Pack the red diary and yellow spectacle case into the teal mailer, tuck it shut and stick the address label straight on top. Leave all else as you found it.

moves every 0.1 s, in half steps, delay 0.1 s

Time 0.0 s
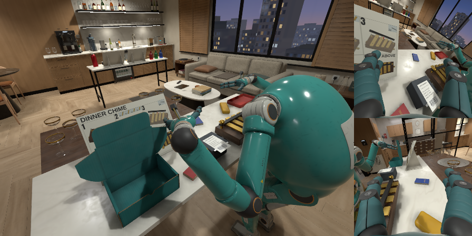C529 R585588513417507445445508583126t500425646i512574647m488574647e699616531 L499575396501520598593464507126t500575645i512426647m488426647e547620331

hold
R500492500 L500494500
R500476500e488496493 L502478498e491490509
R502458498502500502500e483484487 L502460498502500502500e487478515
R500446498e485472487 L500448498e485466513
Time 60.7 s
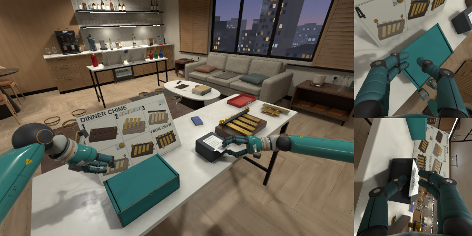C529 R549618395405524520477403505022t500480645i512519647m488519647e649581329 L434597350530584545595469494014t500515646i512484647m488485647e417571253

Lt500494500i500505500m500506500
Lt500494500i500505500m500506500
Lt500494500i500505500m500506500
Rt500505500i500494500m500494500 Li500505500m500505500
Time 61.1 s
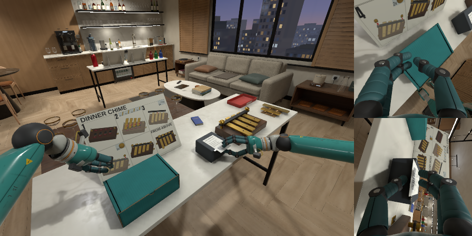C529 R549618395405524520477403505022t500480645i512519647m488519647e649581329 L434597350530584545595469494000t500508646i512490647m488492647e417571253

Li500505500
Rt500505500i500494500m500494500 Lt500496498i500503499m500504498
Rt500505500i500494500m500494500 Lt500495498i500503499m500505498
Rt500505500i500494500m500494500 Lt500493497i500504498m500506498
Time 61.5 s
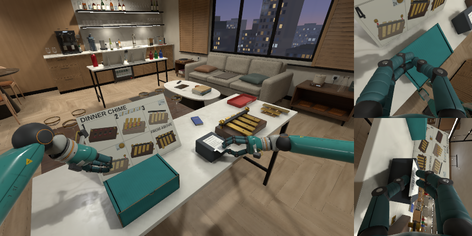C529 R549618395405524520477403505011t500485645i512513647m488513647e649581329 L434597350530584545595469494000t500505645i512494647m488495647e417571253

Rt500505500i500494500m500494500 Lt500497499i500501499m500503499
Rt500505500i500494500m500494500 Lt500499499m500502499
Rt500505500
R500498500t500501500i500498499m500498499 Li500501500
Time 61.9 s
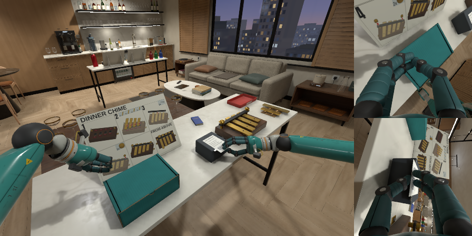C529 R549618395405524520477403505000t500490646i512507647m488507647e649581329 L434597350530584545595469494000t500504645i512494646m488496647e417571253

R502496498t500504498i500496498m500496498 Lt500497499
R504490494t500505497i500495497m500495497 Li500502500m500503499
R507482492t500507497i500494498m500495498 Lm500502499
R507470488 Lt500498499i500501499
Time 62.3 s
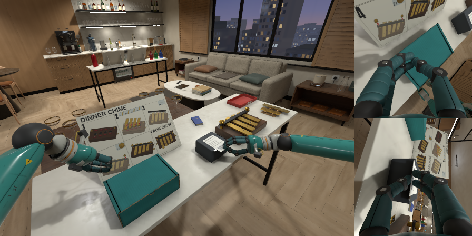C529 R549617395405524520477403505000t500491646i512506647m488505646e650580328 L434597350530584545595469494000t500504645i512495647m488496647e417571253

R509456489
R509446489e519462489
R509436491
R505430490
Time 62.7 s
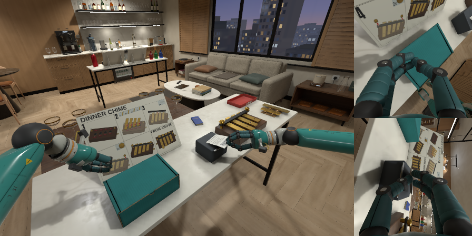C529 R551608392405524520476403505000t500491645i512505647m488505647e654573327 L434597350530584545595469494000t500504645i512494646m488496647e417571253

R499428492
R481432489
R442456474498500502500
R407480461496502504500
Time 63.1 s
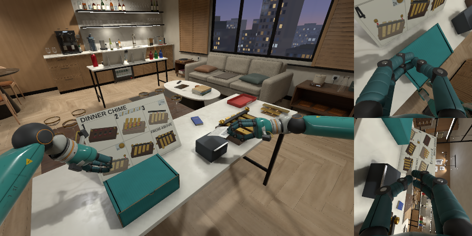C529 R548592389405524520476403505000t500491645i512505647m488505647e656561326 L434597350530584545595469494000t500504645i512494646m488496647e417571253

R393494456494502504500
R395498456494500504500
R401500458496500504500
R405500459496500502500
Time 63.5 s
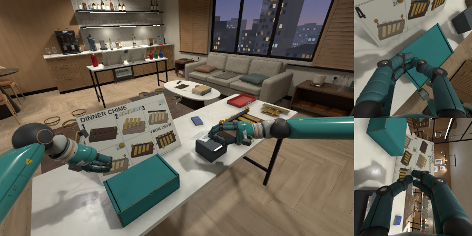C529 R526590379404523519479403510000t500491645i512505647m488505647e648560335 L434597350530584545595469494000t500504645i512494646m488496647e417571253

R407498459494500502500
R407498461496502502500
R403500459496502502500
R397500456494500502500
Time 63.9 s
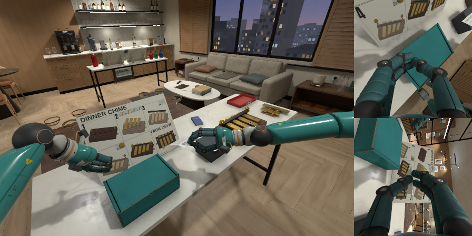C529 R505590371404521520481403513000t500491645i512505647m488505647e635560346 L434597350530584545595469494000t500504645i512494646m488496647e417571253

R393500454494500504500e402514549
R391500454494500504500e395520542
R393500454494500502500
R399498456496502502500
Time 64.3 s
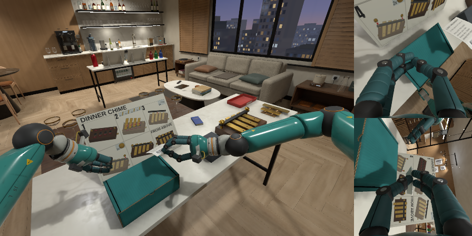C529 R481590360404520519483403518000t500491645i512505647m488505647e614564356 L434597350530584545595469494000t500504645i512494646m488496647e417571253

R422498466496502502500
R459500481
R486500495
hold
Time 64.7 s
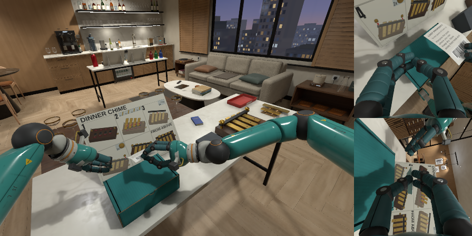C529 R468590354404520519484403520000t500491645i512505647m488505647e597568359 L434597350530584545595469494000t500504645i512494646m488496647e417571253

hold
hold
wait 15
Rm500497499
hold
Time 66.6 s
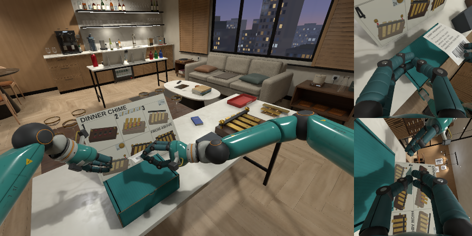C529 R468590354404520519484403520000t500491645i512505647m488505647e596568359 L434597350530584545595469494000t500504645i512494646m488496647e417571253

hold
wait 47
Rt500507497i500496498
hold
hold
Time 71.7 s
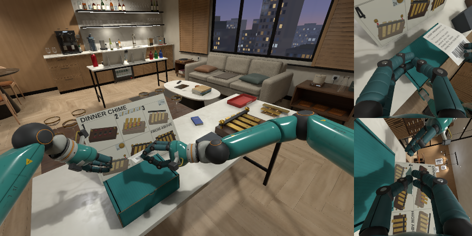C529 R468590354404520519484403520000t500492645i512505647m488506647e596568359 L434597350530584545595469494000t500504645i512494646m488496647e417571253

hold
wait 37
R481530491 L506508504
R465558481e463550491 L511514511
R475562486498500500500 L513518513
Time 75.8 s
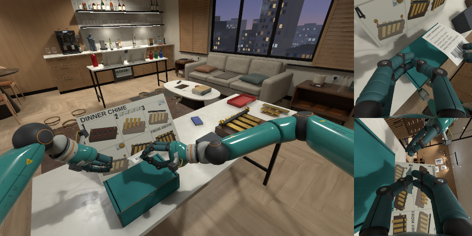C529 R466592353404520519484403520000t500492645i512505647m488506647e594571359 L434597351530584545595469494000t500504645i512494646m488496647e417571253

R492548493496500498500 L513516513
R505542492492500493500 L513518511
R509532491487500489500 L513514513
R507524490481500485500 L513514513
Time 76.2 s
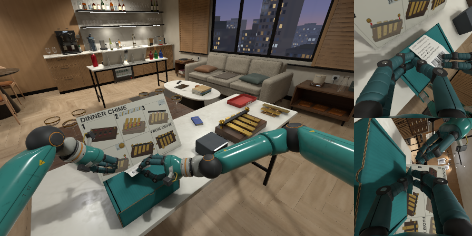C529 R463604351404523518482404524000t500492645i512505647m488506647e591578357 L437601353530584545595469494000t500504645i512494646m488496647e419573255

R505518492477500482500 L511514511
R504510494485500487500 L506510506
R502504498492500493500
hold
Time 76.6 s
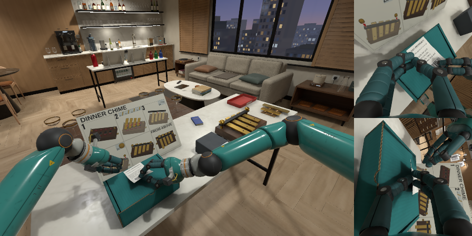C529 R465608349407535514472411536000t500492645i512505647m488506647e589572359 L439604356530584545595469494000t500504645i512494646m488496647e420574257

L502500500
hold
hold
hold
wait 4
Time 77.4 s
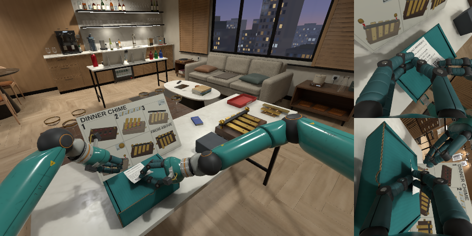C529 R465609349408536514471412537000t500492645i512505647m488506647e589571359 L440604356530584545595469494000t500504645i512494646m488496647e420574257

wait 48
Ri500497499
hold
hold
hold
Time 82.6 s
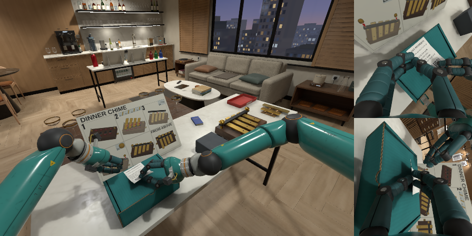C529 R465609349408536514471412537000t500492645i512505647m488506647e589571359 L440604356530584545595469494000t500504645i512494646m488496647e420574257

hold
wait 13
R501500492500504500500 L513508513
R501500486500508500500 L526518524
L532520528
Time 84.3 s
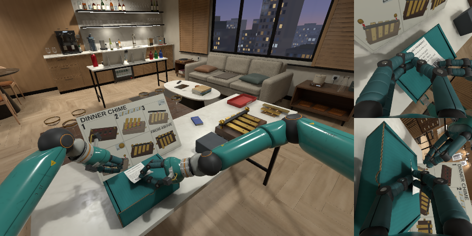C529 R465609349408536514471412537000t500492645i512505647m488506647e589571359 L440604356530584545595469494000t500504645i512494646m488496647e421574258

R500500498 L530518528
L530518530
L530520528
L523520520
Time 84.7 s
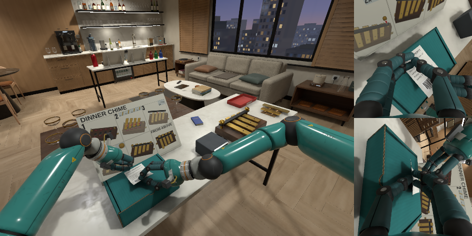C529 R465609347408536517472412538000t500492645i512506647m488506647e588573359 L447609363530584545595469494000t500504645i512494646m488496647e425576264

L511522511
L504522504
L502518500
L502516500t500497499i500502500
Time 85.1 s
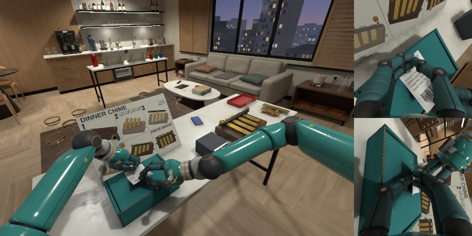C529 R465609347408536517472412538000t500492645i512506647m488506647e588573359 L450613366530584545595469494000t500504645i512494646m488496646e428577266

L504518500m500501500
L504518498
hold
Li500501499
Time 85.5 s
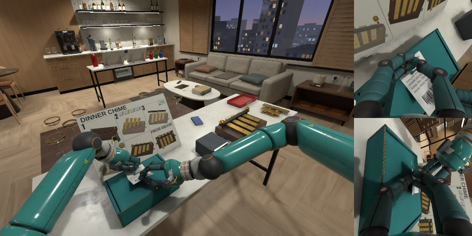C529 R465609347408536517472412538000t500492645i512506647m488505647e588573359 L450614366530584546595469494000t500505646i512495646m488499644e428578266

Lt500498498
Lm500498502
hold
Rt500505498m500498500 Lt500497499
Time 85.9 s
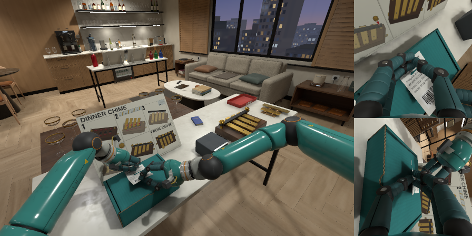C529 R465609347408536517472412538000t500492645i512506647m488506647e588573359 L450614366530584545595469494000t500506645i512495646m488499644e428578266

R498496502t500502500i500499500m500499500
R498492504t500499500i500501500m500501500 Lt500497499
R498492504t500498500i500502500m500502500
R498494504t500497500i500504500m500504500
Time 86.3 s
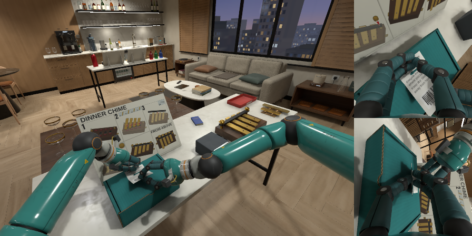C529 R465608348408536517472412538000t500491646i512507647m488506647e588572359 L450614366530584545595469494000t500506645i512495646m488499644e428578266

R500496502t500495500i500505500m500505500e498492502 Lt500498499
R502498498t500492500i500508500m500508500e498494502 Lm500497502
R502500496t500492499m500506499e500498500
R502500494t500494499e502500500
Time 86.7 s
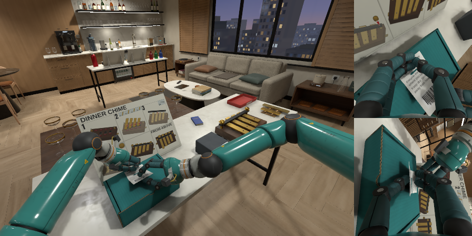C529 R465607348408536517472412538012t500483646i512513647m488512647e588571359 L450614366530584545595469494000t500506645i512495646m488499644e428578266

R505498492e502502500
R507500490500500500500t500500499i500500499e504502500
R507498490t500502498 Lt500498499
R505498490t500503499 L502512500500498500500m500495503
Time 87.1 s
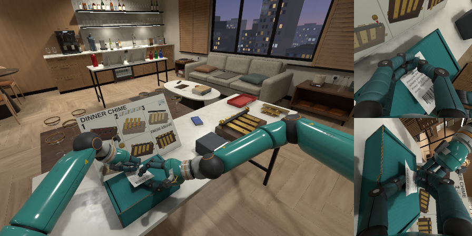C529 R465607347408536518473412538020t500478646i512515647m488515646e589571359 L450614366530584545595469494000t500506645i512495646m488500643e428578266

R505498490t500504499
R507498488t500505499 L500512500500500500500m500494503
R507498488t500505499 L500512500t500498499
R507500488t500505499
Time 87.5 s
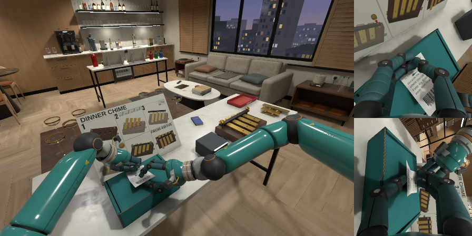C529 R466607346408536518473412538018t500480646i512515646m488515646e589571359 L451614366530584545595469494000t500507645i512496646m488501643e428578266

R507498486
R507498488 Lt500498499m500493503
R507498486t500504498
R509500487
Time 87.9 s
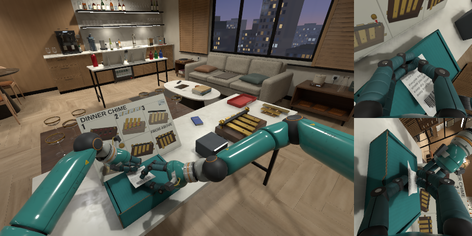C529 R467607344408536518473412538015t500482646i512515646m488515646e590572359 L451614366530584545595469494000t500507645i512496646m488501642e428578266

R511500487t500503499 Lt500499499
R509498485
R507498490t500501500 Lm500493504
hold
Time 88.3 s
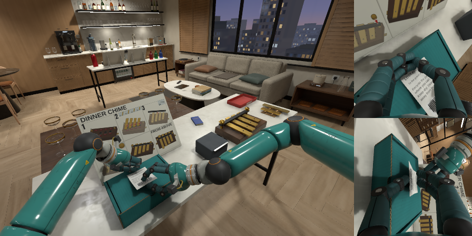C529 R469607342408536518473412538013t500485645i512515646m488515646e591573359 L451614366530584545595469494000t500508645i512496646m488501642e428578266

hold
Rt500499500
Lm500493503
Rt500498500
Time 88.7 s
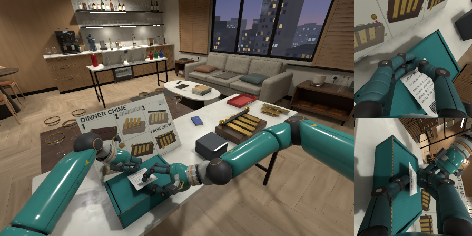C529 R470607341408536517473412538013t500485645i512515646m488515646e591573359 L451614366530584545595469494000t500508645i512496646m488501642e428578266

R498502502t500498500
Rt500498501 Lt500499499
R498502502
Lm500492504
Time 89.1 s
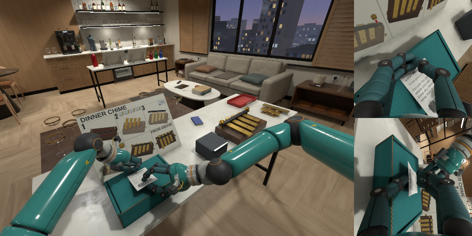C529 R469607341408536517473412538015t500482645i512515646m488515646e591573359 L451614366530584545595469494000t500508644i512496646m488501642e428578266

hold
hold
L498498500
Rt500501500 L498486498
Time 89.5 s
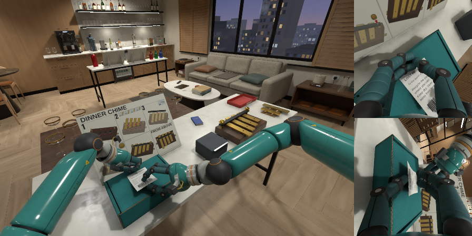C529 R469607342408536517473412538016t500482646i512515646m488515646e591573359 L451614366530584545595469494000t500508644i512496646m488500642e428578266

R500502504500498500500 L498476498
R499504508 L500474498t500497499i500502499m500500501
R497506510500496500500 L500484498500498500500t500492497i500505498m500506498
R497506510500496500500 L500494498t500489495i500508497m500509496
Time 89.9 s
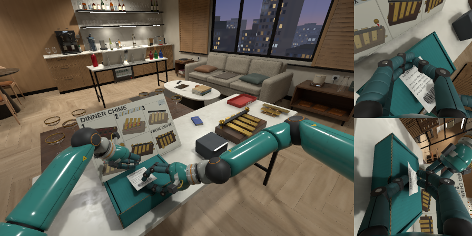C529 R469608343408536516472412538015t500483646i512515646m488515646e592573359 L451610366530584545595469495000t500506643i512496645m488494646e427576266

R497504512500496500500 L500498500500498500500t500493497i500505498m500506497
R497504510500496500500 Lt500501500i500499500m500500501
Lt500501501m500499501
Lt500501501
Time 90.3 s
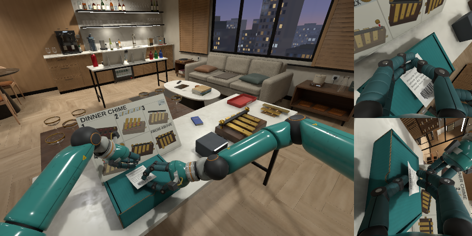C529 R469608345408536514471412537015t500483646i512515646m488515646e592572359 L451609366529584546595469496000t500505643i512496645m488496646e427576266

R500502500
Lm500501500
Lt500499500
hold
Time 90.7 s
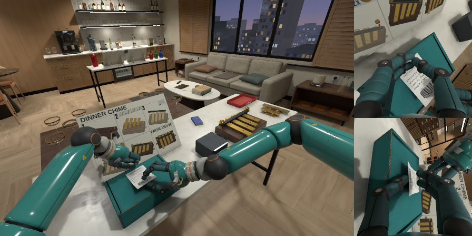C529 R469609345408536514471412537015t500483646i512515646m488515646e592572359 L451609366529584546595469496000t500505644i512495645m488495646e427576266

R500500498 Li500501500
Lt500499500
R500500498t500499500 Lm500502499
hold
Lt500499500
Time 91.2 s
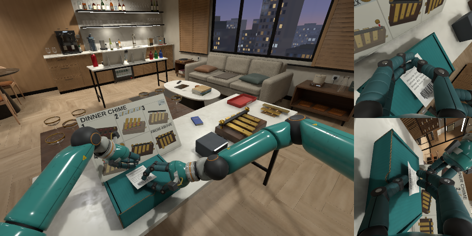C529 R469609345408536514471412537015t500483646i512515646m488515646e592572359 L451609366529584546595469496000t500505644i512495646m488495646e427576266

hold
L502504500500502500500t500498500
R498500498 L504510500500504500500m500502499
R498500498500502500500 L506514500
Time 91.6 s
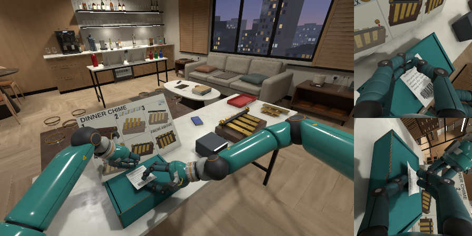C529 R469609344408536514471412537016t500482646i512515646m488515646e592572359 L451610366530584546595469495000t500505645i512495646m488496646e427576266

R496500498500504500500t500501499 L504516498500502500500
L502516496
Rt500501500 L500516498m500503499
L500512500
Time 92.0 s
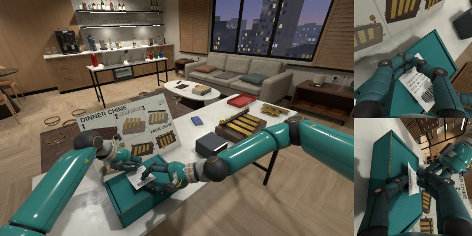C529 R468609344408536515472412537015t500483645i512515646m488515646e591573359 L452613365530584545595469494000t500504645i512495646m488496646e427578266

L500514500
L502514500m500501500
L502512500
L502506498
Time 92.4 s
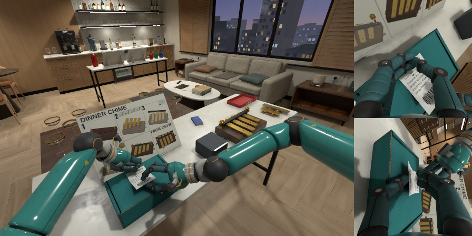C529 R468609344408536515472412537015t500483645i512515646m488515646e591573359 L452614366530584545595469494000t500505645i512495646m488498645e428578265

Rt500499500 L504494498m500499501
R500500500 L509490491
L515492481e495510486
L516502479
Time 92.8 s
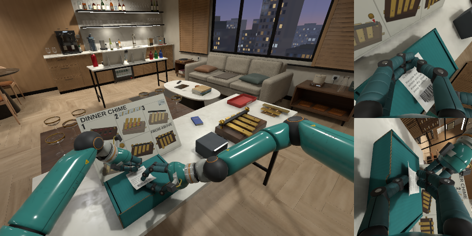C529 R468609344408536515472412537015t500482645i512515646m488515646e591573359 L453613365530584545595469494000t500505645i512495646m488496646e427578265

L509512487
L502514496
L500514500
L502516500
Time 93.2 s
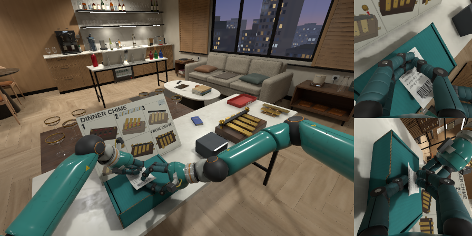C529 R468609344408536515472412537016t500482645i512515646m488515646e591573359 L455613362530584545595469494000t500505645i512495646m488497646e426580263

L502516498
Rt500501500 L504516498t500499499
L504516498
hold
